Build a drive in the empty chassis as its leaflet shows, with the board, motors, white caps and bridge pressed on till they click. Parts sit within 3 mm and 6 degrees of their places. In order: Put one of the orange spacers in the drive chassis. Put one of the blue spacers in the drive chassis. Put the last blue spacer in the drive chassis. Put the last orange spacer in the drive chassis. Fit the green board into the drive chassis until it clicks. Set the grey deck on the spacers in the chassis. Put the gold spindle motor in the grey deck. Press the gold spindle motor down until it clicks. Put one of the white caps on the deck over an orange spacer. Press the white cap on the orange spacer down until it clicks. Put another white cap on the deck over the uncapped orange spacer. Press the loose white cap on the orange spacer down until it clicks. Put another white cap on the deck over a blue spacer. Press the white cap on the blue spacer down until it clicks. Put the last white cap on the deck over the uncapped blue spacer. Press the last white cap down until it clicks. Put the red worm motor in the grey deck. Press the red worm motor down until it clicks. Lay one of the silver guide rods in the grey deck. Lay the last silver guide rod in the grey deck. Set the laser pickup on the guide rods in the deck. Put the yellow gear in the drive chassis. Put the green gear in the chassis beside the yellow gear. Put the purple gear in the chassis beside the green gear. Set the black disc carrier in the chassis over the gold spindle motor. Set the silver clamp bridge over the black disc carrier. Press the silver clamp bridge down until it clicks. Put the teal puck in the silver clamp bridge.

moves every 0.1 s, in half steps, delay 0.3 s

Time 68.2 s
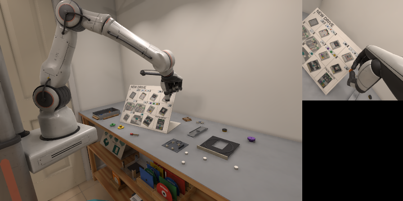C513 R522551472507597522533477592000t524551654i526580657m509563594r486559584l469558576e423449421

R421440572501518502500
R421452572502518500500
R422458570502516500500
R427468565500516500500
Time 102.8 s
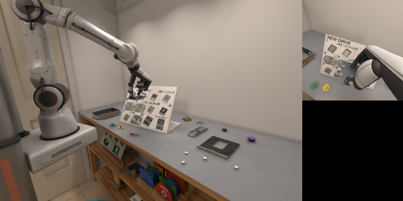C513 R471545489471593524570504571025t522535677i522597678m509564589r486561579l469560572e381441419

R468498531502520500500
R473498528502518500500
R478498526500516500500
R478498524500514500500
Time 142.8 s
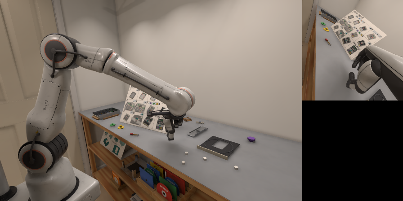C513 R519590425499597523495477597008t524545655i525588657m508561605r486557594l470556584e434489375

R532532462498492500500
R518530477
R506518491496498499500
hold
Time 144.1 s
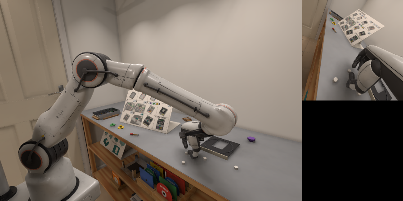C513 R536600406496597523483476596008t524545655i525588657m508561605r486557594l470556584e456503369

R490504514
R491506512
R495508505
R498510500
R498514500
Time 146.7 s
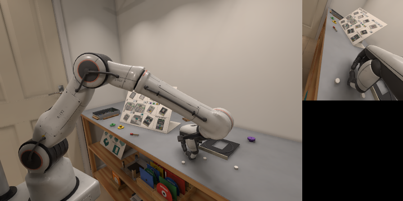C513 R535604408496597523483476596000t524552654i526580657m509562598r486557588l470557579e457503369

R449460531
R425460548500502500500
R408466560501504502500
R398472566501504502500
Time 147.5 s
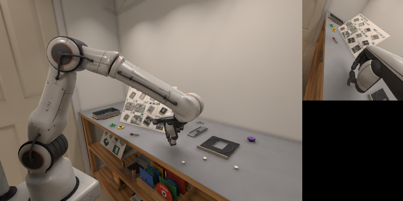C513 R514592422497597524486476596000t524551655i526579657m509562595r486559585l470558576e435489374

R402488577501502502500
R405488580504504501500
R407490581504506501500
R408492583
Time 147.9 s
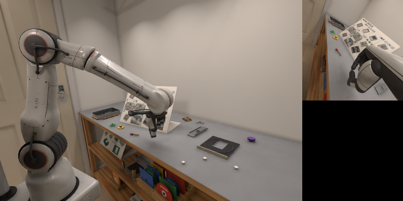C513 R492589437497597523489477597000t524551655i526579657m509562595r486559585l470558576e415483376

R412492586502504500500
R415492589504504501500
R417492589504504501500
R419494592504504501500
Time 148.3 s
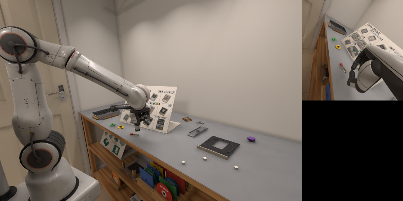C513 R474588452498597523492477597000t524551655i526579657m509562595r486559585l470558576e399482374

R422494595504504501500
R426496597504504501500
R427496600504504501500
R429496602506506501500
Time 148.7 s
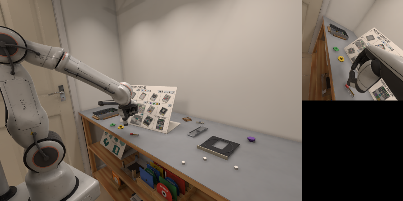C513 R454587473498597523495477597000t524551655i526579657m509562595r486559585l470558576e393482369

R434496604
R436498606504504499500
R439498609504504499500
R442498607504504501500
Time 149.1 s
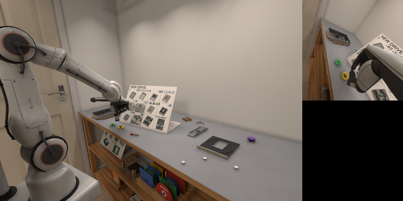C513 R440586492498597523498477597000t524551655i526579657m509562595r486559585l470558576e397482371

R445498610504504501500
R451498603504504501500
R457498597504504501500
R464496584
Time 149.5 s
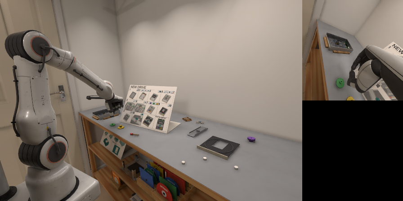C513 R424587517499597523502477597000t524551655i526579657m509562595r486559585l470558576e402482384

R470494575506504499500
R474496568
R475498564
R475500564502502500500
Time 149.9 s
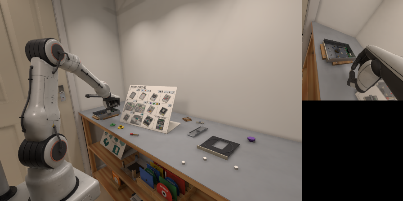C513 R415589537499597523504477597000t524551655i526579657m509562595r486559585l470558576e404486400

R475502570502504500500
R473506580
R470508592502504500500
R467514603
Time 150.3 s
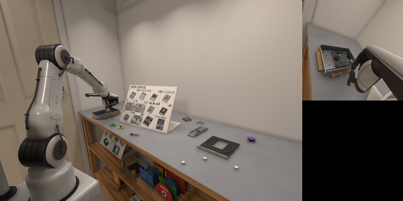C513 R410589550500597524506476597000t524551655i526579657m509562595r486559585l470558576e403490410

R470518608504504499500
R476524595504504499500
R483524574504504499500
R491522545
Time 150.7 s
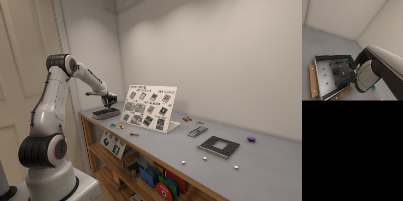C513 R403591570500597523509477597000t524551655i526579657m509562595r486559585l470558576e401499426

R497516520
R503508505
hold
hold
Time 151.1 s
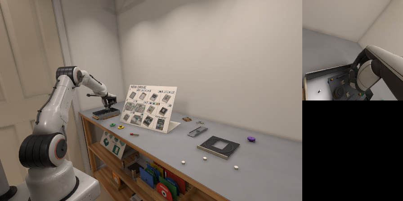C513 R398597586501597523511477597000t524551655i526579657m509562595r486559585l470558576e399511440

R502498499502500500500
hold
hold
hold
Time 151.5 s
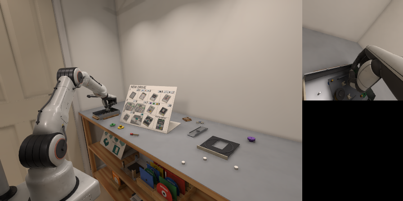C513 R398598587501597525511475596000t524551655i526579657m509562595r486559585l470558576e399512440

hold
R503496497
R503496495
hold
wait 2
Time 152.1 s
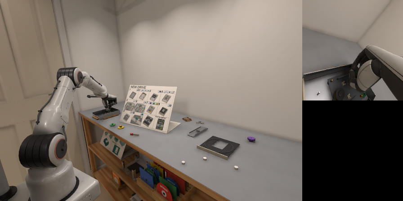C513 R399598587501597525511475596000t524551655i526579657m509562595r486559585l470558576e399512440

R500498498498500501500
R500500498497500503500
R500502498497500503500
R500504498
R500502498
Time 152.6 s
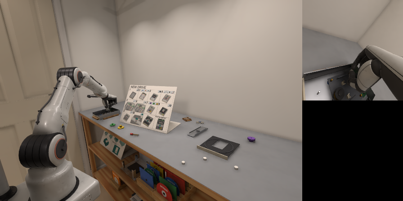C513 R399598587500597525511476596000t524551655i526579657m509562595r486559585l470558576e400512440

R500502498
R500502498
R500502498
R500500498
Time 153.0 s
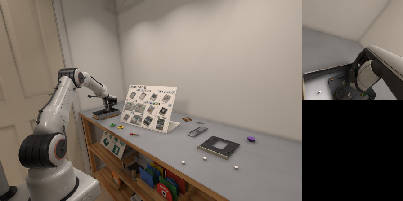C513 R399599587499597523511477597000t524551655i526579657m509562595r486559585l470558576e400512441

hold
hold
Rt500502500i500498499
R499498496t500501500i500499500
Rt500499500i500501500
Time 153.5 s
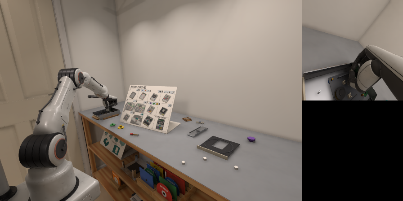C513 R399600587499597523511477597000t524551655i526579657m509562595r486559585l470558576e400513441

Rt500498500i500502500
R500498498t500497500i500503500
Rt500496500i499504500
Rt500499499i499504500
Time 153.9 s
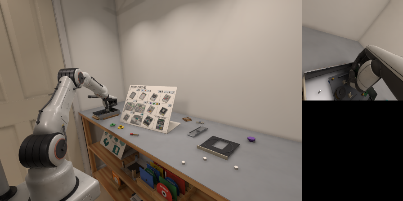C513 R398600587499597523511477597000t524551655i526579657m509562595r486559585l470558576e400512441

Ri499504500
Rt500501500
hold
Ri499502501
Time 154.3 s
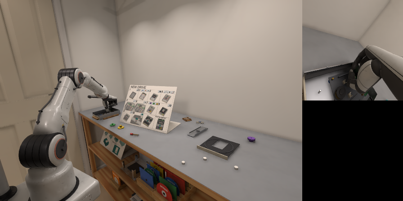C513 R398600587499597523511477597004t524547655i526583657m509562595r486559585l470558576e400512441

R501498496
hold
Ri500501501
Ri500500501
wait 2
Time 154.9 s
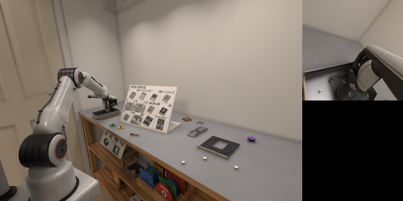C513 R399600586499597523511477597004t524548655i525585657m509562595r486559585l470558576e400512441

R499494498i500499501
R499490498498502500500t500503500i500496500m500500511r499498509l500498508
R499490498494506501500t500505500i501493499
R502492500490510500500t500505500i501493499
R502496500488512499500t500504499i501494499
R502496499487512501500t500503500i500495500
R502496499487512501500t500503500l501500500
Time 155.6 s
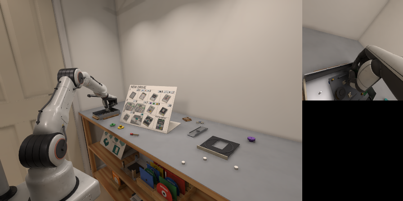C513 R398599586499598520514480597000t524552655i526580657m509562605r486557593l469555584e399513441

R502496499486512499500t500504500i500498500
R500498500486512499500t500501500
R500498500487512501500t501502499i501496498m500500499r500501499
R500500498m500500496r500501497l501501497
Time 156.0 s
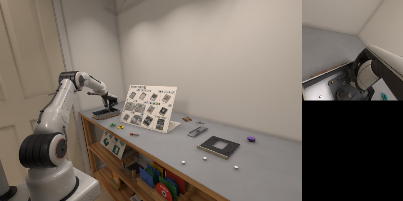C513 R399599586500599511523490597000t524556655i526575658m509562605r485557594l469555584e398516444

R501504496498502500500m500499495r500500496l501500496
R501506496m500500495r500500496l501500496
R500506498m500500496r500501496l500501497
R501510496t500502499i500498499m500501497l500501498
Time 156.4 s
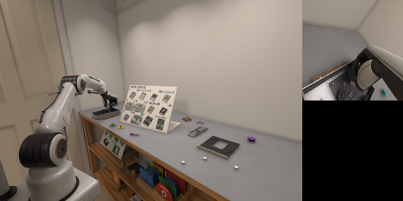C513 R399600586500600503530497595000t525556655i527574657m509562602r486557591l470556583e397522448

R501514496t500503499i500497499
R499518496t501506497i501495497m500500498r500501498l501500498
R499520494t501508497i501493497m500500496r500501496l501501497
R499524494t501507497m500500496l501501497
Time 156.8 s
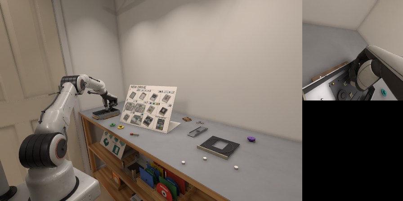C513 R399600586500600504530496595000t525556654i527573656m509562597r486558587l469557579e397522448

R501526494i501494498m500500496r500501496l500501497
R501526494m500501496r500501497l500501497
Rr499501497
R499524494r499502498
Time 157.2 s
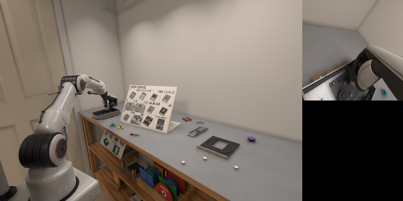C513 R399601586500600504530496595000t524557653i527573655m510562593r486559583l470558575e397522448

Rm500501499
R499522494
R499516494r500501499l500500499
R499508496
R499500496
R501492496
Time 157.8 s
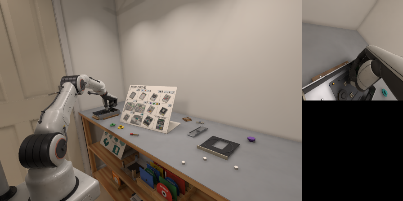C513 R399601586500600504530496595000t524557653i527573654m510564589r485561580l469559573e397522448

R501484496
R501478494
R507468477t500503498i500499498m499500503r500499502l501499502
R514464456t500495500i499508500m499499505r500498506l501497508
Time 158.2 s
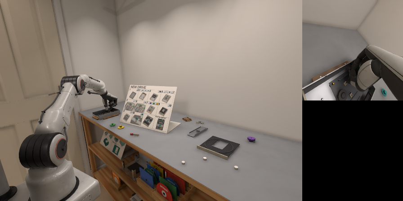C513 R399600586500600503530497595000t524557654i527573656m510564589r486561579l468559572e397522448

R525466430502500499500t500490501i498513501m499498513r500495510l501498507
R531474411t500490501i498512501m500499507r500497510l501498509
R535478395m500500504
R539480388500500500500m500500503r500500503
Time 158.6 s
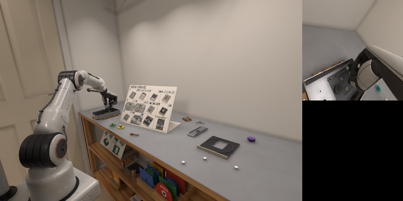C513 R401594580501600504530496595000t524554654i526578655m509563594r486559584l469556577e398516444

R544484383500500500500m500500503r500500502
R546488383500500500500m500500503
R548490384500502500500m500500503
R550490384
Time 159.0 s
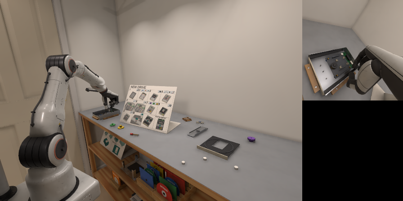C513 R409590557501600506530493595008t524546654i525588657m509562602r486557593l470555584e400498425

R552490385499500498500
R553492387499500498500
R557494388500500500500
R559494391
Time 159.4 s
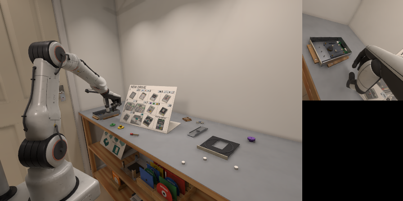C513 R420588533502600509531491595008t524546654i525588657m509562605r486557594l470555584e402487403

R558496394498500500500
R555496406499500498500
R553496416
R551496422500500500500
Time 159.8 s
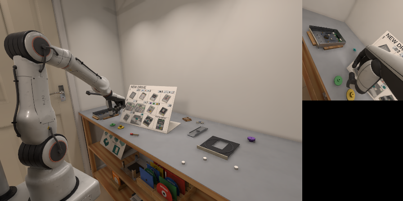C513 R432586509502599511530489595008t524546654i525588657m509562605r486557594l470555584e401482382

R550498428
R552500428
R554500428499500498500
R557500425500500498500
